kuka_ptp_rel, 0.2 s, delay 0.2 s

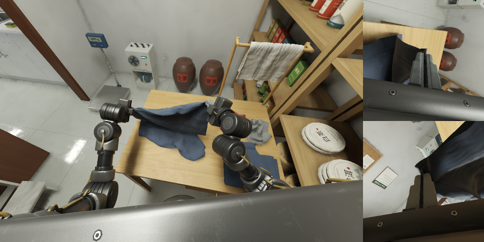R joints 13 12 -39 136 60 -72 86, 532 -173 1109, 90 17 -41, -44 38 -81, 2. L joints 17 3 -6 105 -10 -77 91, 636 227 991, 70 -3 -71, 68 -27 68, 3. Torso joints 872. Base. Head -6 54. Camera 124 -7 1558, 58 -6 -81, -10 -100 0

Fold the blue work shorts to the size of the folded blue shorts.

R: PTP_REL {A1 -0.57, A2 -1.14, A3 1.01, A4 0.28, A5 0.15, A6 -0.03, A7 -1.77}
R: GRIP(0.5)
L: PTP_REL {A1 -0.13, A2 -0.01, A3 0.03, A4 0.32, A5 -0.02, A6 -0.12, A7 0.00}
L: GRIP(0.0)
